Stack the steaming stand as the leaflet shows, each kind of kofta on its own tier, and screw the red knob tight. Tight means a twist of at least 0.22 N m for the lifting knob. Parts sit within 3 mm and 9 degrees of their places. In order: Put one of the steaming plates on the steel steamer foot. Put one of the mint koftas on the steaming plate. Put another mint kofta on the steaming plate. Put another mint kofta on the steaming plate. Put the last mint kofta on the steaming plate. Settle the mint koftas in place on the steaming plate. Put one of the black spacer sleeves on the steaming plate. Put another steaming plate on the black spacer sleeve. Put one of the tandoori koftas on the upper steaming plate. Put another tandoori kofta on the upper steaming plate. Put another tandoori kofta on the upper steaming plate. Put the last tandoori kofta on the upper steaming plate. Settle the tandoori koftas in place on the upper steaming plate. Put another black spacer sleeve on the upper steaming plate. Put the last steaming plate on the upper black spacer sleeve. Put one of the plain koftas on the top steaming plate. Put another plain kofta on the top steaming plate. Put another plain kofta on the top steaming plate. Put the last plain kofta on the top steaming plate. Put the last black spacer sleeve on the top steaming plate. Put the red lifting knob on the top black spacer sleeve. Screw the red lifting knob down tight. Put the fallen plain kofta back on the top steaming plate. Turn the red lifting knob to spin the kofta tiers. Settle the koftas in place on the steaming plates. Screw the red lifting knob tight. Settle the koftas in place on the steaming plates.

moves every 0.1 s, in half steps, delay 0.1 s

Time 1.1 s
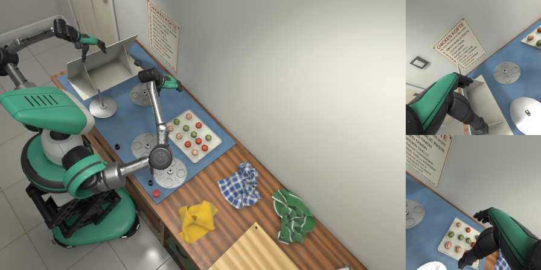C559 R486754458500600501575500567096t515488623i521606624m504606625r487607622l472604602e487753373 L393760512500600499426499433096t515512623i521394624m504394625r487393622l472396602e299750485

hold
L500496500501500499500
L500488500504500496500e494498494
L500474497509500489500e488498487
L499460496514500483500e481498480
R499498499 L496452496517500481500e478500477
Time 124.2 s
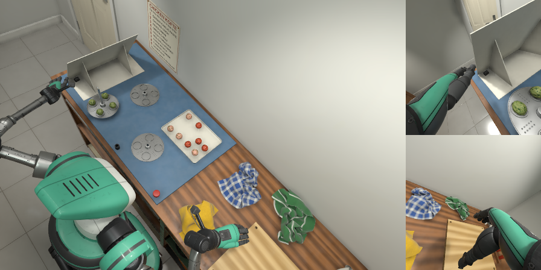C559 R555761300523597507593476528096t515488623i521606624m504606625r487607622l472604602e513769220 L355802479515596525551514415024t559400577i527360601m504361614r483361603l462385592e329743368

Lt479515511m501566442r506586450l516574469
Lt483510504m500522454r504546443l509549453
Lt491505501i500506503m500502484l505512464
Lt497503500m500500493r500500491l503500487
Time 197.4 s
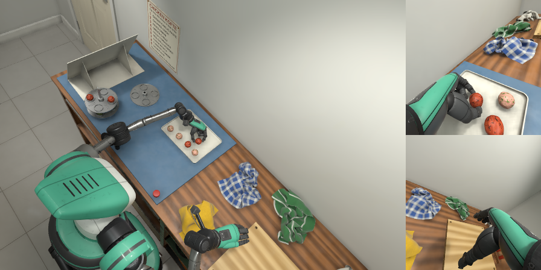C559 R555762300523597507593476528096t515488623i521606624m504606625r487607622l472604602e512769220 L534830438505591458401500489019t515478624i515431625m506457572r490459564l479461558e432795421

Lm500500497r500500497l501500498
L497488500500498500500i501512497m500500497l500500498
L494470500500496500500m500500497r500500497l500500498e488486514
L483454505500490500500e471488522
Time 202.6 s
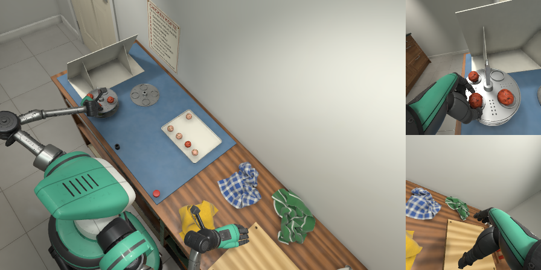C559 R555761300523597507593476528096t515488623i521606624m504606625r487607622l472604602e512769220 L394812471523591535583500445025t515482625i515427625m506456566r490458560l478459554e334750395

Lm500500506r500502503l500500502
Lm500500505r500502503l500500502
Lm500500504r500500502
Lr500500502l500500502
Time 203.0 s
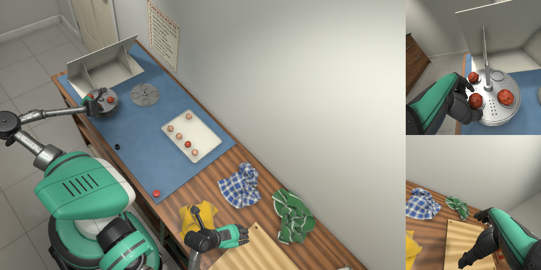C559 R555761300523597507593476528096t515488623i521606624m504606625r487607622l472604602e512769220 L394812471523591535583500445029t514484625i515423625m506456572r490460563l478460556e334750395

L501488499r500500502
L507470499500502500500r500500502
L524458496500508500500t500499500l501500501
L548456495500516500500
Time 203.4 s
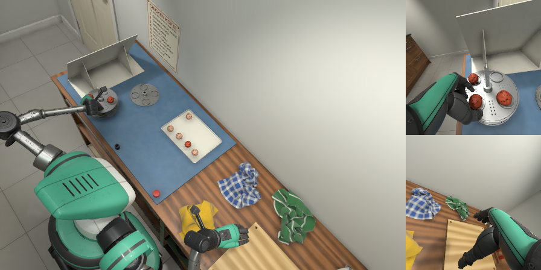C559 R555761300523597507593476528096t515488623i521606624m504606625r487607622l472604602e512769220 L395808471523591535583500444029t514484625i515423625m506456574r490460566l478459558e334750395

L578470492499526501500
L606490490497538503500l500501501
L623508484496544504500t500503500i500497500
L631518480496544504500
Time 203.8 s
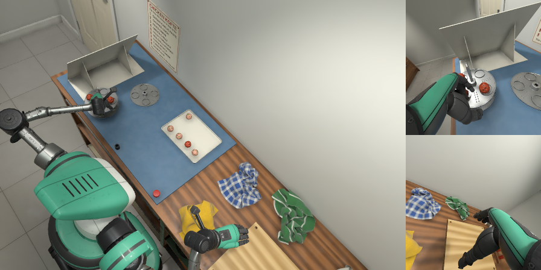C559 R555761300523597507593476528096t515488623i521606624m504606625r487607622l472604602e512769220 L412803469529592528570500428029t515483625i515423625m506456574r490460566l478460559e337753401

L629522476497544506500
L628524472496546507500
L629524467497544508500
L629522465497544508500
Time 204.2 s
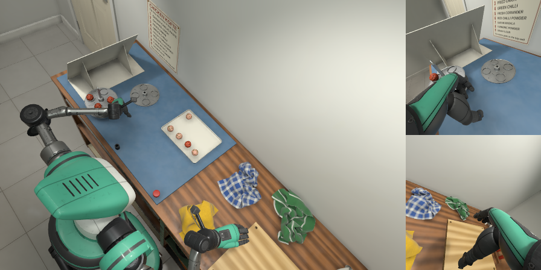C559 R555761300523597507593476528096t515488623i521606624m504606625r487607622l472604602e512769220 L438808463531594515544500410033t514486625i515420625m506456574r490460566l478461559e348768418

L630520462496544510500e608592552
L627518459497542511500e614574541
L628516455498542513500e621558531
L628514452500542514500
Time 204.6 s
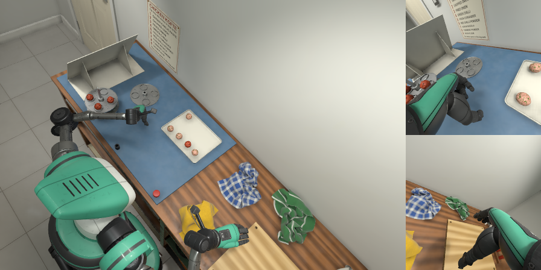C559 R555761301523597507593476528096t515488623i521606624m504606625r487607622l472604602e512769220 L464813455526597504516500401033t514486625i515420625m506456574r490460566l478461559e370786429

L627510450501540513500
L627510448503540514500
L627510445503538514500
L626510443504538516500e621498487
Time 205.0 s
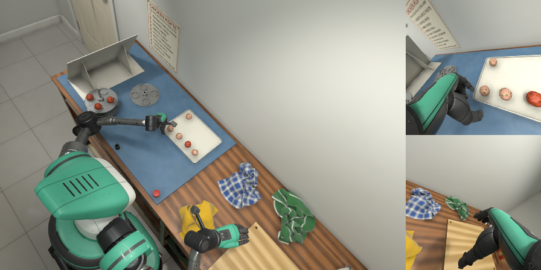C559 R555761300523597507593476528096t515488623i521606624m504606625r487607622l472604602e513769220 L490815444515599498488500401033t514486625i515420625m506456574r490460566l478461559e395794432

L617512443504534516500e612490481
L607514444505530514500e602488474
L586516454505522511500
L559514466504514507500
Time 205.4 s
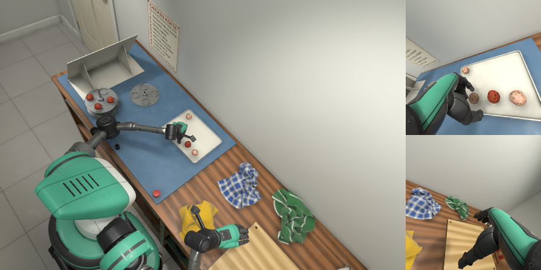C559 R556761300523597507593476528096t515488623i521606624m504606625r487607622l472604602e513769220 L512818433503600498465500406033t514486625i515420625m506456574r490460566l478461559e419793428

L532512481501508504500
L513504493
hold
hold
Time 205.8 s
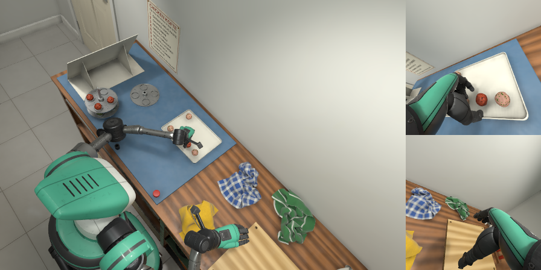C559 R555762300523597507593476528096t515488623i521606624m504606625r487607622l472604602e512769220 L518820429500600500461500408033t514486625i515420625m506456574r490460566l478461559e427793424

hold
hold
L503506509
L507512516
L507528516
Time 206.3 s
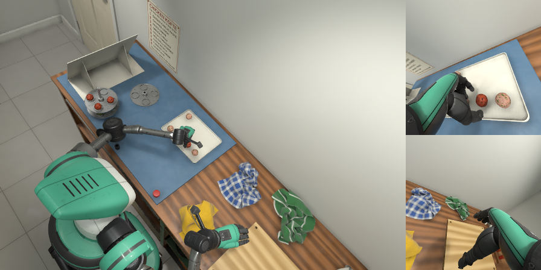C559 R555761300523597507593476528096t515488623i521606624m504606625r487607622l472604602e512769220 L519820430500600500461500408033t514486625i515420625m506456574r490460566l478461559e427793424

L504540507t500496500i500503500
L500544500t500494500i500505500
L500534500i500505500
L500520500501500499500t500495500i500505500
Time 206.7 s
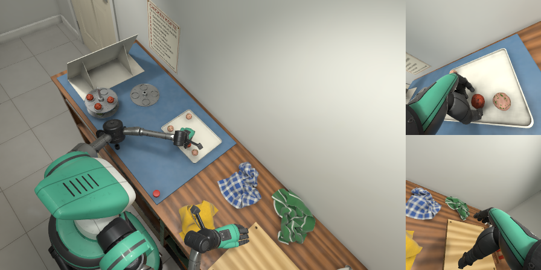C559 R556762300523597507593476528096t515488623i521606624m504606625r487607622l472604602e512769220 L519828432500600500461500408027t515482625i515424625m506456574r490460566l478461559e426795424

L500510500t500496500i500505500
Lt500496500i500505500
Lt500496500i500506500
Lt501500500i500506500
Lt501497499i501504499
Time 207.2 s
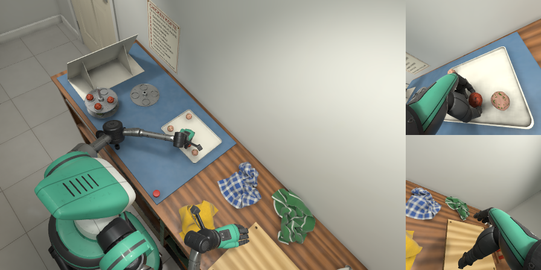C559 R555761300523597507593476528096t515488623i521606624m504606625r487607622l472604602e512769220 L519830432501600500461500408020t515478625i515429626m506456574r490460566l478461559e426797424

Lt501492498i501507498m500500498r500500498l501500499
Lt501486497i502510497m500500497r500500497l501500497
Lm500500497
Li501511498m500500497r500500497
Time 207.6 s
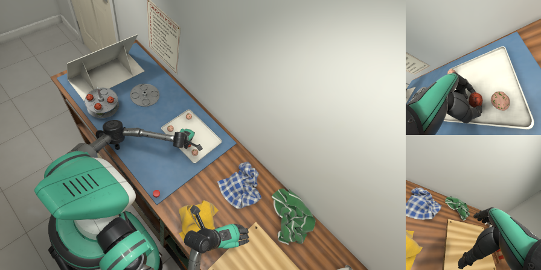C559 R555761300523597507593476528096t515488623i521606624m504606625r487607622l472604602e512769220 L519830432500600500461500408019t515477624i516431625m506456572r490460564l479460557e426797424

Lm500500497r500500497l501500498
L496488501m500500497l501499498
L490468504m500500497r500500497l500499498
L469448516500504500500
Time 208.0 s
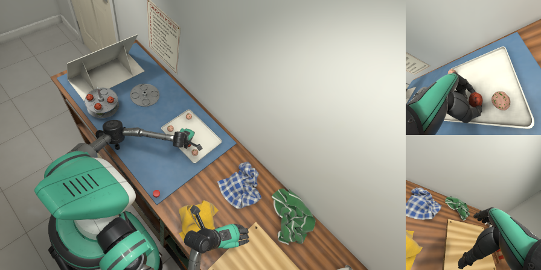C559 R556762300523597507593476528096t515488623i521606624m504606625r487607622l472604602e512769220 L519829432501600500461500408018t515477624i515431625m507456568r490460561l479460555e426797424

L437440533500510500500m500500497r500499497l500500498e438474534
L406446549501516501500
L386456560500520500500m500500497r500499498l500499498
L377470565499522501500
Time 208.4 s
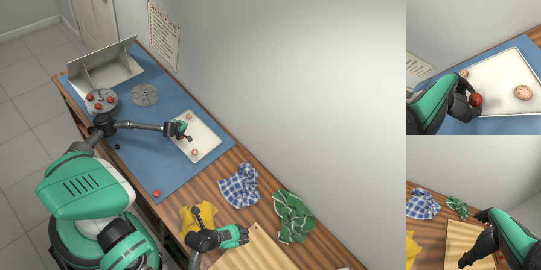C559 R556762300523597507593476528096t515488623i521606624m504606625r487607622l472604602e512769220 L506818439500600501454501411018t515477624i515431625m507456565r490459558l479460553e415792429

L375480570499522501500m500499498r500499498
L377482571500520500500e356468503
L378482572500520500500e360458490
L380480577500520500500t500488498r499498499l500500499e368450477
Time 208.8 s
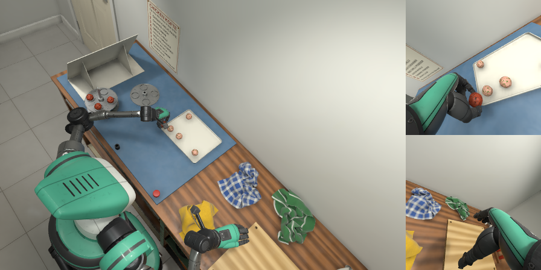C559 R555762300523597507593476528096t515488623i521606624m504606625r487607622l472604602e512769220 L481813453501600501441501419019t515477624i515431625m507455563r490458556l478459551e387789433

L382480580499520501500
L385478582500520500500
L388478585500520500500
L389478587500518500500
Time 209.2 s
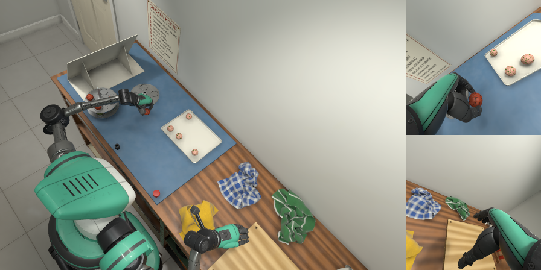C559 R555761300523597507593476528096t515488623i521606624m504606625r487607622l472604602e512769220 L457809469501600500430501428019t514476624i515430626m507455563r490457556l478458551e362779427

L391480588500518500500
L388482588500518500500
L385484585500520500500
L381486578500520500500
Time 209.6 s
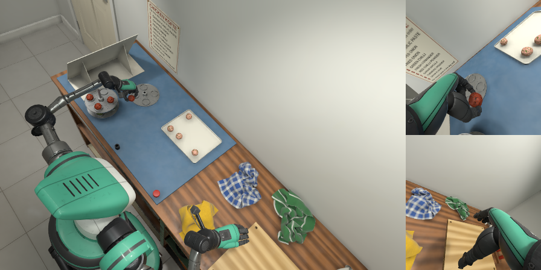C559 R555761300523597507593476528096t515488623i521606624m504606625r487607622l472604602e512769220 L435806487501600500422500438019t514476624i515430626m507455563r490457556l478458551e351771420

L377488568501520501500
L376490553501518501500
L378496531501518501500
L396500513501516501500
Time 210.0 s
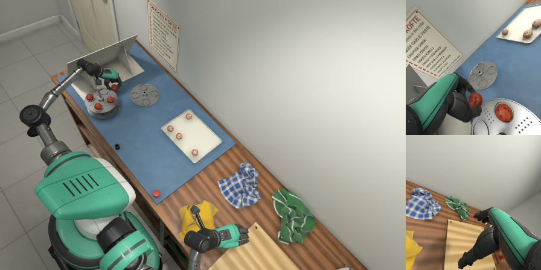C559 R555761301523597507593476528096t515488623i521606624m504606625r487607622l472604602e512769220 L410803499500600500414500448019t514476624i515430626m507455563r490457556l478458551e348768418

L424502501500512500500
L458500496500506500500
L483500497
hold
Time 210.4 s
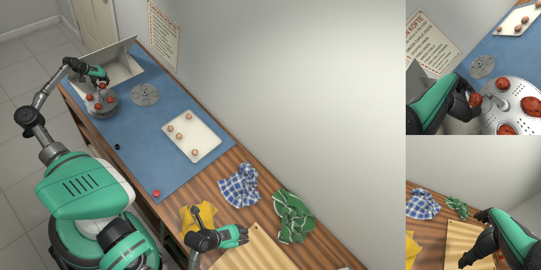C559 R555761300523597507593476528096t515488623i521606624m504606625r487607622l472604602e512769220 L396804500501600500411501454019t514476624i515430626m507455563r490457556l478458551e344765414

hold
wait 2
L499516499t501491498i501509498
L500532497t501493498i501507498
L500540497t501495499i501506499m500500501r500500501l501500501
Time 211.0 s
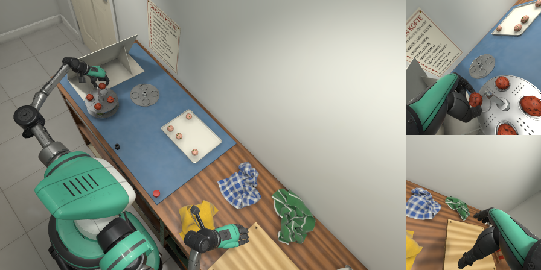C559 R555761300523597507593476528096t515488623i521606624m504606625r487607622l472604602e512769220 L396805500500600500411500454019t514476624i515430626m507455563r490457556l478458551e344765414

L500534497t501495499i501505499m500501502r500501502l501500502
L500522500t501496499i501504499m500501503r500501503l501501502
L500510500m500501503r500501503l500501502
L500502500i500504499m500500503l500501502
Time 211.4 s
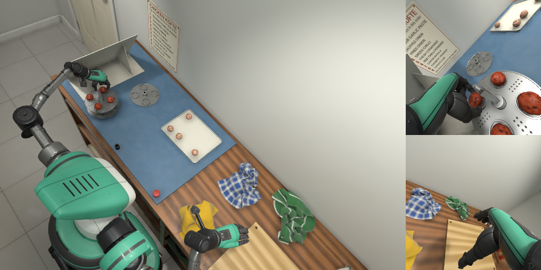C559 R555761301523597507593476528096t515488623i521606624m504606625r487607622l472604602e513769220 L396812499500600500411500454019t515477624i515430625m507456564r490458558l479459552e343765413

Lt500497500i500503500m500500503r500501502
Ll501500502
Lm500500502r500501502
hold
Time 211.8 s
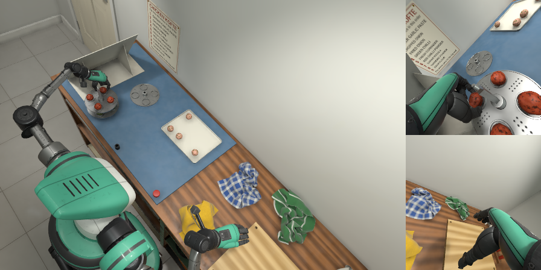C559 R555761300523597507593476528096t515488623i521606624m504606625r487607622l472604602e513769220 L396812499500600500411500454020t515478624i515430626m507456569r490459561l479460555e343765413

hold
L500500500m500500501
Ll500501501
hold
L500500500
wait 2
L500500500t500498500i500502500
Lt499500500i500500501
Lt500501500i500499500
Lt500502500i500498500
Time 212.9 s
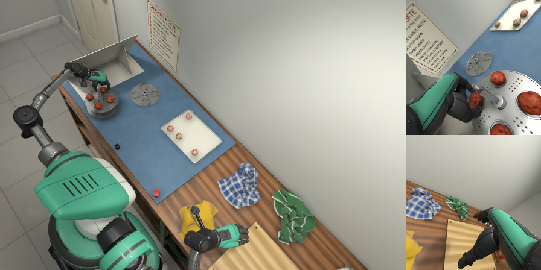C559 R555761300523597507593476528096t515488623i521606624m504606625r487607622l472604602e513769220 L396812500500600500411500454020t515478625i515429626m507456570r490459562l478461556e344765413

Lt500503500i500498499
Lt500503500i500497500
Lt500504500i500495500m500500502r500500502l500500501
Li500496500m500500503l500500502
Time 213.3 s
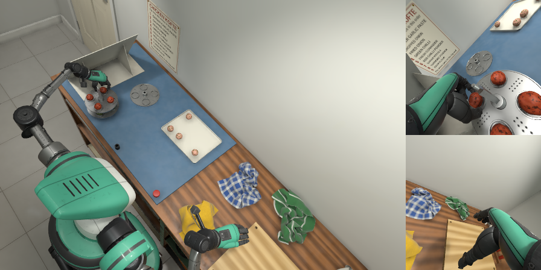C559 R555761300523597507593476528096t515488623i521606624m504606625r487607622l472604602e513769220 L396812500500600500411500454024t515481625i515427626m507456570r490459562l478461556e344765413

Lm500500503r500500502
Lm500500502r500500502l501500502
Lm500500502r500500502
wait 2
L501478501
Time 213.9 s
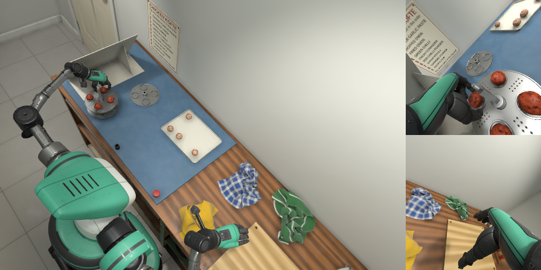C559 R555761300523597507593476528096t515488623i521606624m504606625r487607622l472604602e513769220 L396812500500600500411500454029t515483625i515423626m507456574r490459565l479461559e344765413

L507456502500498500500
L521448505501494501500
L540456504501488501500
L560466496506482503500
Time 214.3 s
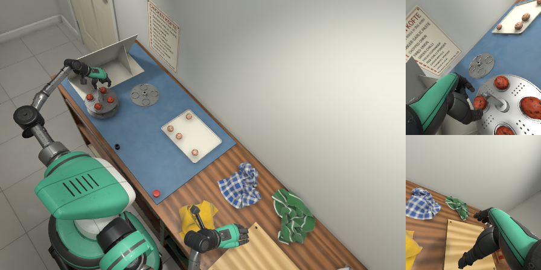C559 R555761300523597507593476528096t515488623i521606624m504606625r487607622l472604602e512769220 L398806500500600500412500453029t515483625i515423626m507456574r490459566l479461559e344765414

L570474486511480506500t500502500i500498500
L562472466515480510500t500503500i500497500e489492488
L544472447518482513500
L514490434519478515500
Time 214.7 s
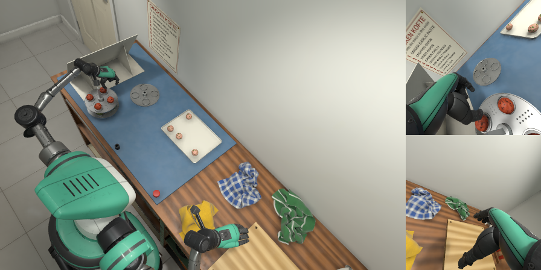C559 R555761301523597507593476528096t515488623i521606624m504606625r487607622l472604602e513769220 L410800498495600506419500442031t515485625i515421626m507456574r490459566l479461559e345765414

L492518431518476516500
L480530442512478513500
L481528457507484507500
L489516477501490501500
